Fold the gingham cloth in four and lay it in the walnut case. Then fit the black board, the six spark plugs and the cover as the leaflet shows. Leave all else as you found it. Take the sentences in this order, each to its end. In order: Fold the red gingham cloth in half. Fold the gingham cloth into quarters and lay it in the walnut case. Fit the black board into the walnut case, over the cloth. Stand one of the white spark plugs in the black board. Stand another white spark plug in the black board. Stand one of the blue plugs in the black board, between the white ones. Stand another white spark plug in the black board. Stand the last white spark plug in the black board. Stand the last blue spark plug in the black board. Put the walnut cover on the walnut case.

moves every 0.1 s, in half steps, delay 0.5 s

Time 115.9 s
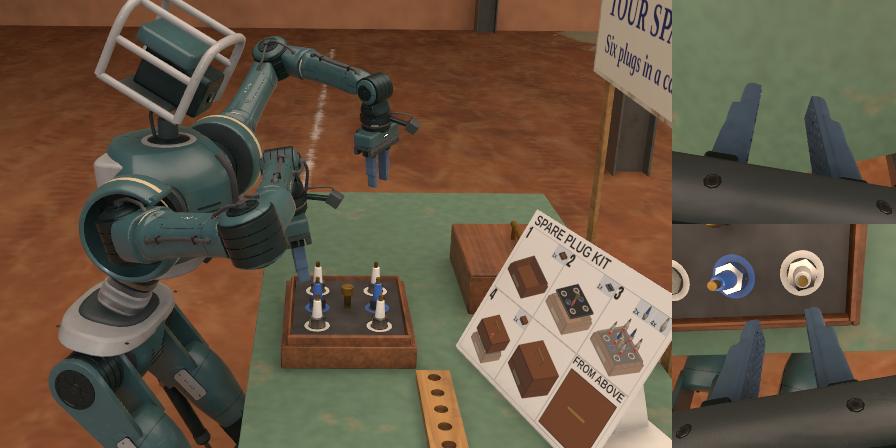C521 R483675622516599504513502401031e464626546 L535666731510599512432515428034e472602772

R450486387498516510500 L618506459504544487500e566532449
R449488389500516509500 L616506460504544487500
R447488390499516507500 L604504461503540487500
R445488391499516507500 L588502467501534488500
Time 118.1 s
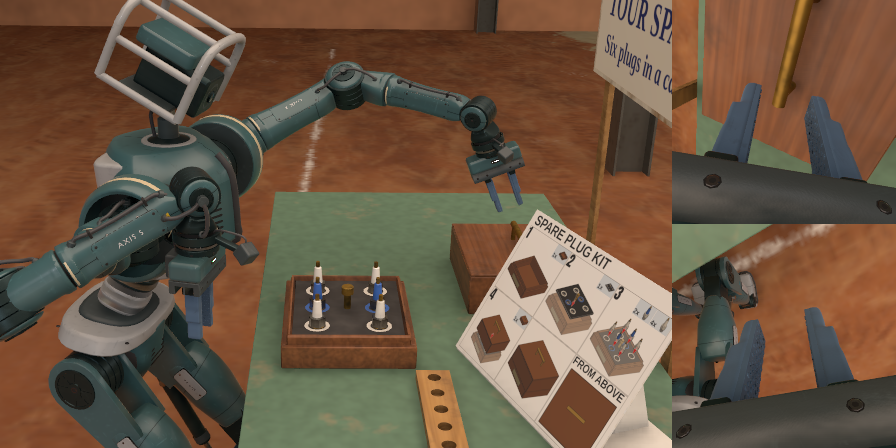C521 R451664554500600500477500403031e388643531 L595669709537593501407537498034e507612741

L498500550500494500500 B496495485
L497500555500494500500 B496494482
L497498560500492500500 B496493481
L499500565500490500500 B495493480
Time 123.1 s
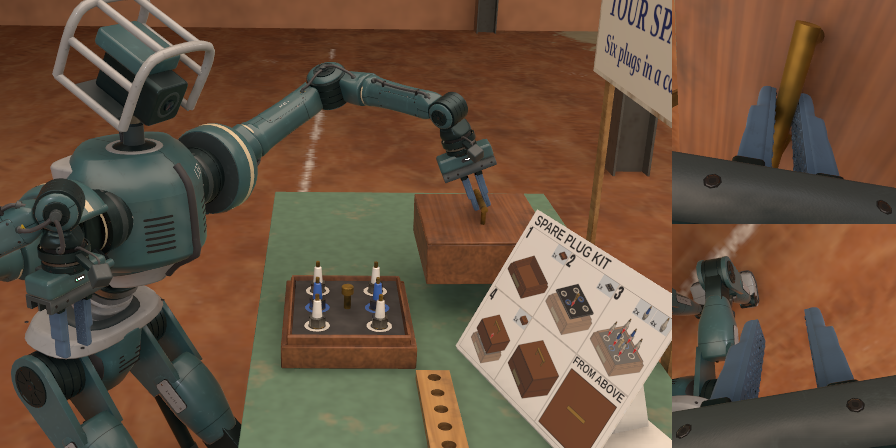C521 R408664539499600500452500412031e341643533 L572661692537593500407537498014e494610742

L397488424
L402494417
L409502412
L411510408e506450428
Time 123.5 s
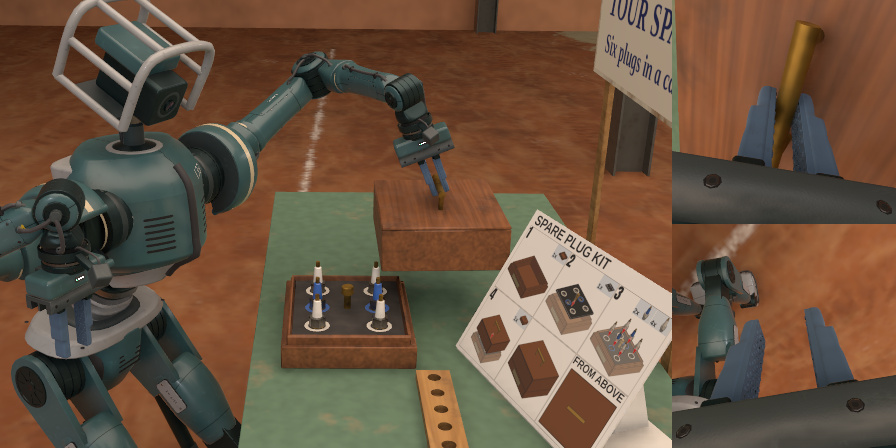C521 R408664539499600500452500412031e341643533 L548652682538593501407538498014e487605745

L420516421e522476433
L433518438e535500444
L452514457e533510459
L470508472e525510474
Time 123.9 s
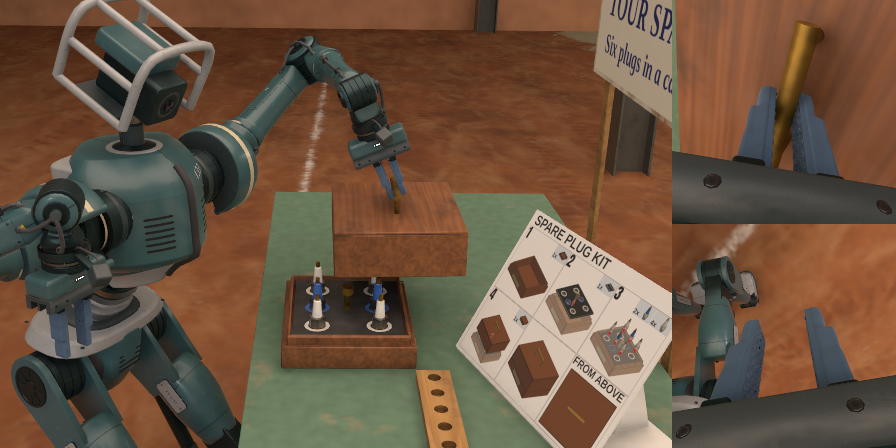C521 R408664539499600500452500412031e341643533 L527650666538593501407538498014e485594735

L487502487e513508487
L496498496
hold
hold
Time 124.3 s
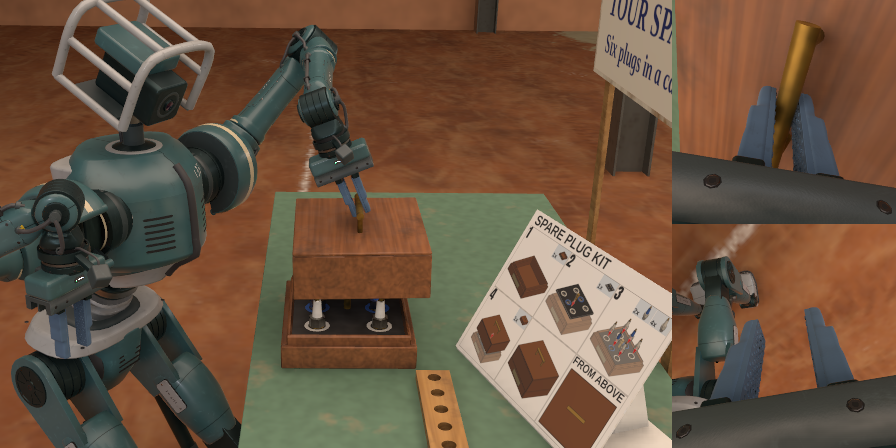C521 R408664539499600500452500412031e341643533 L510654650538593501407538498014e491591723

L500510500
L498526501
L498544501
L498554501501500502500e529524490
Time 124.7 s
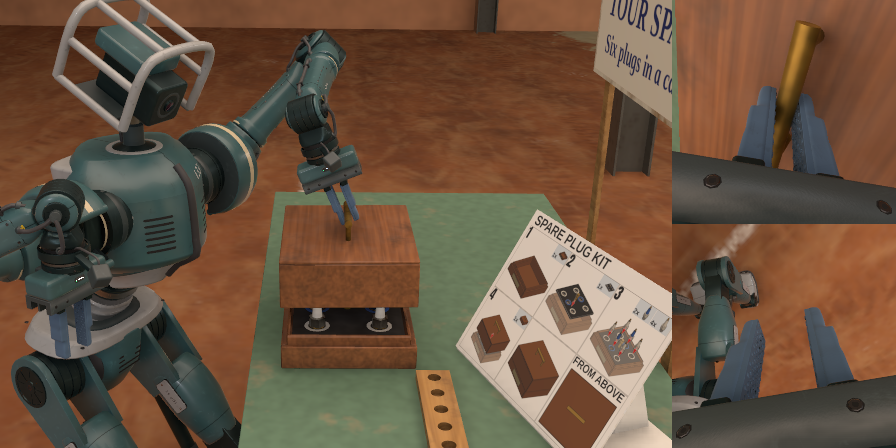C521 R408664539499600500452500412031e341643533 L508655648537593501407537499014e493592722

L499550503e535536494
L499540503e526528494
L497530499e514514493
L497526499e507506492
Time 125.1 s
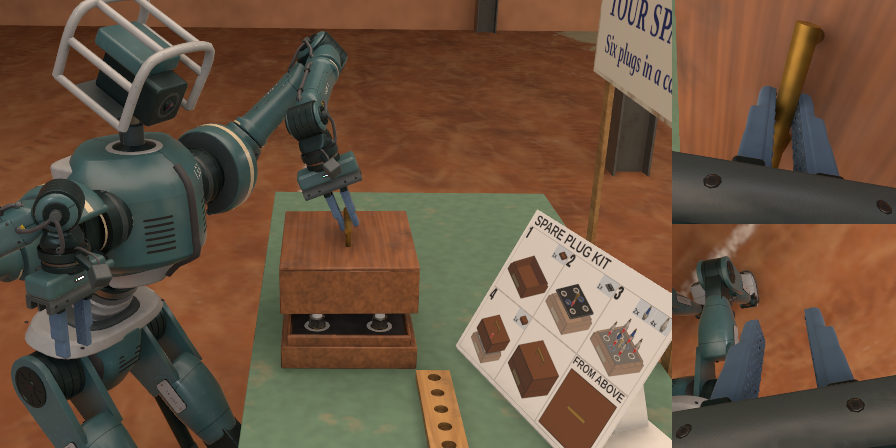C521 R408664539500600500452500412031e341643533 L508661648538593500407538498014e494593721

L500524500
L500518500
L498508501
hold
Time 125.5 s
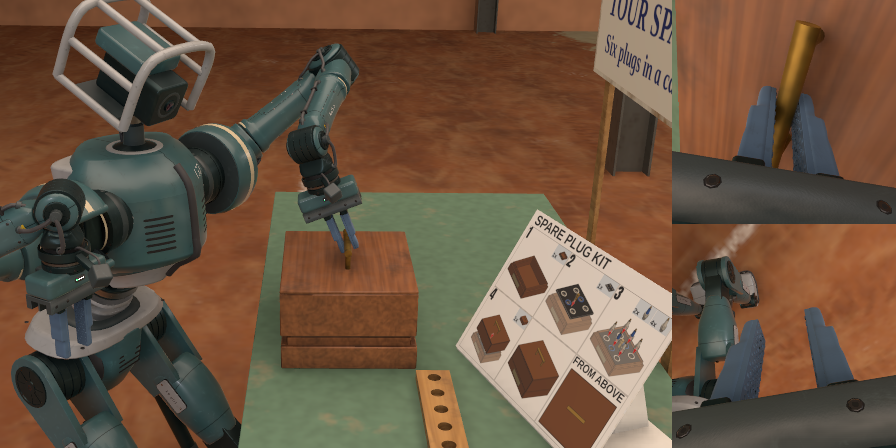C521 R408664539500600500452500412031e341643533 L508672648537593501407537498014e500599719

hold
L498504501501500502537
L500500500
hold
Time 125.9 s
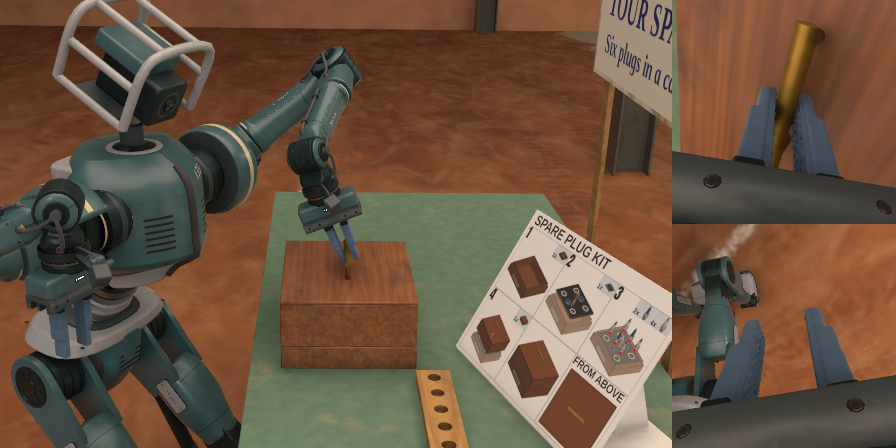C521 R408664539500600500452500412031e341643533 L508675648537593501407537498014e501600718

L499496498
L496488500
L491478500
L485462501
L482448500
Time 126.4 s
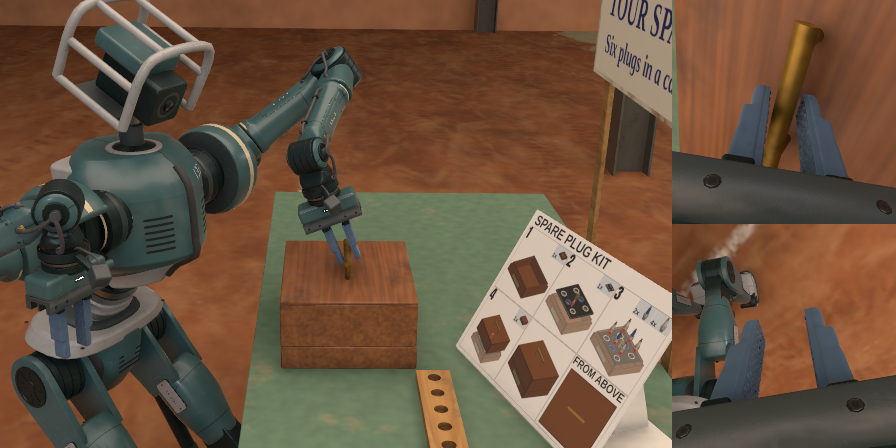C521 R408664539500600500452500412031e341643533 L508675648537593501407537498030e501600718

L481434498
L482426500e478480513
L485424501e479484513
L487428500e480484510
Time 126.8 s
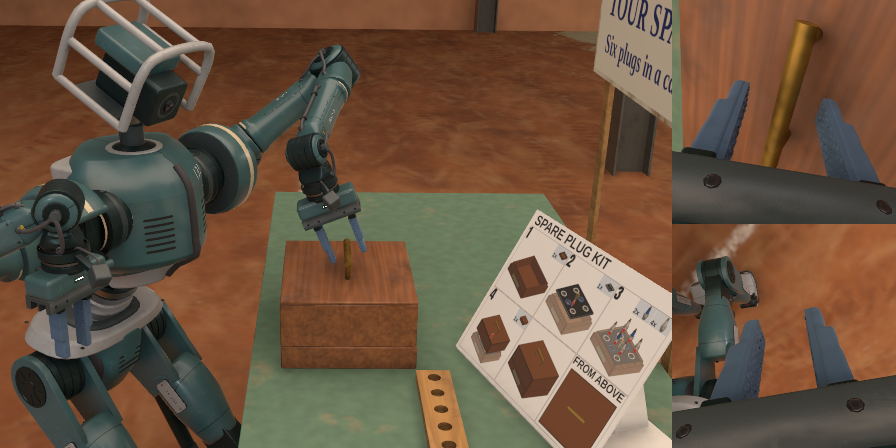C521 R408664539500600500452500412031e341643533 L507671648537593501407537499051e499598718

L490448498
L495468498
L498486501
hold
